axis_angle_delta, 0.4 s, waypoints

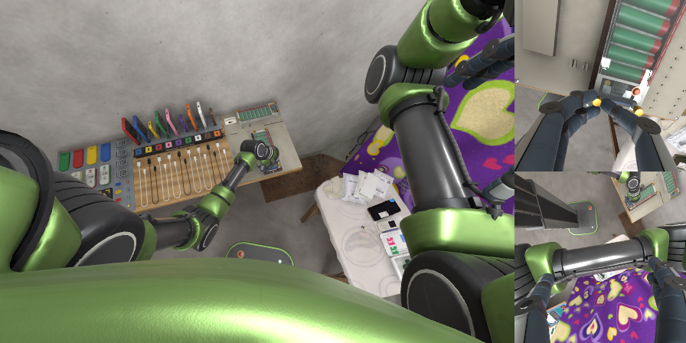R 271 -207 1622, 0 0 -100, 100 0 0, 126, tips 0 -75 146, 12 74 147, -12 74 147. L 524 33 901, 1 -1 -100, 58 -81 1, 1, tips 0 9 145, 12 -13 147, -12 -6 146. Base. Head 10 66. Camera 93 10 1814, 40 7 -91, 17 -99 0

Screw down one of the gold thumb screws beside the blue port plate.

right position: 0.1 0.0 0.0
left position: -0.1 -0.2 0.1; rotation: -0.03 -0.01 -1.00 24.1; gripper: 0.0; thumb: 0.0 -0.6 -0.3; index: 0.0 0.7 -0.2; middle: 0.0 0.3 -0.1
base: 0.1 0.0 0.0
head: -0.1 -0.1
